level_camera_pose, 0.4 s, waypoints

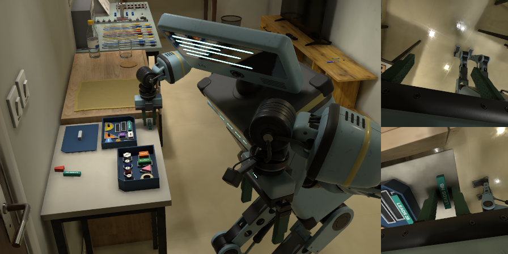R -172 842 1437, 0 100 0, 99 0 16, 29. L 140 545 569, 0 100 0, -37 0 93, 110. Base. Camera 1641, 0 52 86, 100 0 0
R457711609500600500599500516029 L535636392500600500463500593110 B500500500

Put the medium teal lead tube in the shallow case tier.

R457711609500600500599500516000
